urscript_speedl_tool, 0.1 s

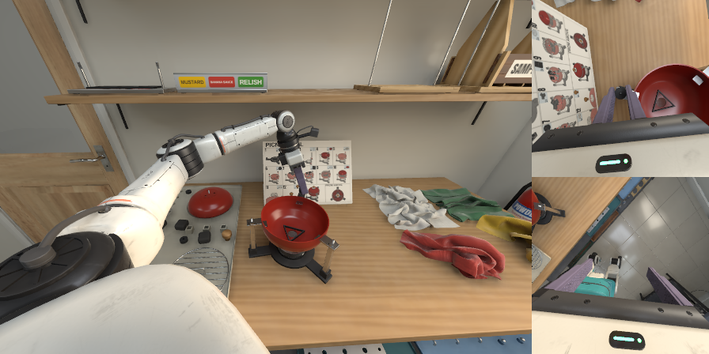R 308 126 -43, 0 100 0, 64 0 -77, 128. L 138 362 547, 35 94 1, 4 -1 -100, 25. Base. Head 50 30. Camera 1384, 0 50 87, 100 0 0

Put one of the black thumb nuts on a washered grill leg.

speedl(in_tool([0.000, 0.000, 0.000, 0.00, 0.00, 0.00]), a=5) # right
rq_move(0) # right
speedl(in_tool([-0.001, -0.006, 0.000, -0.06, 0.00, 0.17]), a=5) # left
rq_move(185) # left
set_base([0.000, 0.000, 0.00])
set_head([0.00, 0.00])
